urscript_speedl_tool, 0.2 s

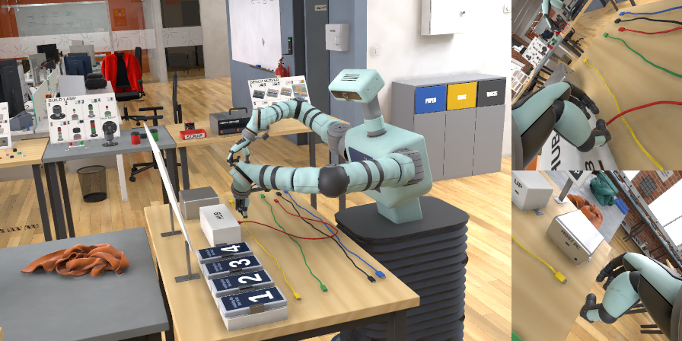R -96 566 2011, 0 100 0, -96 0 -28, 14, tips 14 21 90, 14 58 91, 5 37 63. L -76 640 1656, 0 100 1, 28 1 -96, 5, tips 15 -27 90, 15 -52 91, 5 -36 62. Base. Camera 696, -2 28 96, 100 5 0

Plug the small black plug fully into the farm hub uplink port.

speedl(in_tool([0.000, 0.000, 0.000, 0.00, 0.00, 0.00]), a=5) # right
rq_move(209) # right
set_thumb([0.000, 0.000, 0.000]) # right
set_index([0.000, 0.000, 0.000]) # right
set_middle([0.000, 0.000, 0.000]) # right
speedl(in_tool([0.037, 0.000, -0.082, 0.00, 0.01, -0.09]), a=5) # left
rq_move(238) # left
set_thumb([0.000, 0.000, 0.000]) # left
set_index([0.000, 0.000, 0.000]) # left
set_middle([0.000, 0.000, 0.000]) # left
set_base([0.000, 0.000, 0.00])
